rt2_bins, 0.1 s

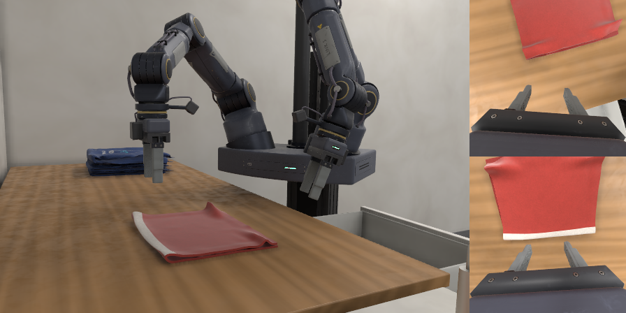R 617 -64 942, 0 0 -100, 54 84 0, 66. L 412 214 906, 21 -27 -94, -80 -60 -1, 66. Base. Camera 1254 544 1086, -84 -53 -12, -53 85 1

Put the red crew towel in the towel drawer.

0 128 128 128 128 128 128 103 143 118 130 127 120 143 103 128 128 128
